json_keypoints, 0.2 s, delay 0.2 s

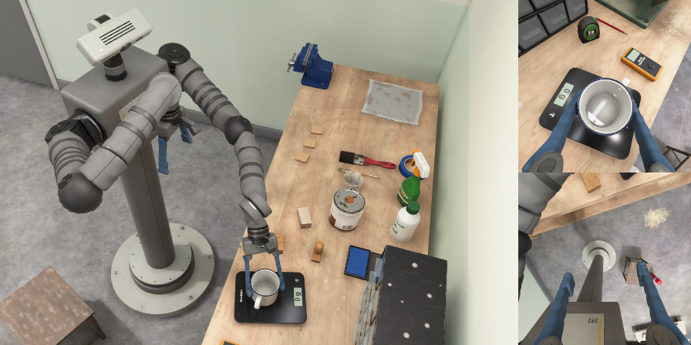R 327 -94 324, 0 0 -100, 16 -99 0, 124. L 729 -202 79, 46 -45 -77, -70 -72 0, 83. Camera 1019 -750 1344, -33 55 -76, 84 55 3
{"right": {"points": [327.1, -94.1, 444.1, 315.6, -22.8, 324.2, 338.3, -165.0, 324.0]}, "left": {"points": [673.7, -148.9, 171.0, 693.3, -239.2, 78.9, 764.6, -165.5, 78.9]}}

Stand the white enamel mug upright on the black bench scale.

{"right": {"points": [327.1, -94.0, 444.1, 315.7, -22.7, 324.3, 338.4, -164.9, 324.0]}, "left": {"points": [673.1, -148.2, 159.2, 678.9, -253.0, 67.1, 778.1, -150.4, 67.1]}}
